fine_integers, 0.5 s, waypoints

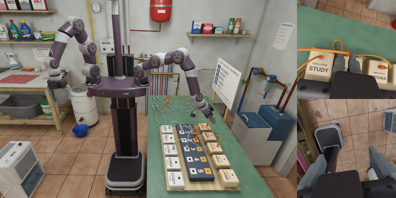R 285 -323 319, 0 0 -100, 0 -100 0, 94. L 304 673 158, 5 61 -79, 100 2 8, 12. Base. Camera 1214 227 823, -88 1 -48, 0 100 1
28535,-32342,31883,31393,1,6,9400,30378,67259,15825,-18259,-19127,-6984,1154,0,0,0

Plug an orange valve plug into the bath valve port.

28503,-32304,31899,31403,3,30,9400,33976,65655,11425,-20549,-17088,-6580,0,-89,-2,0
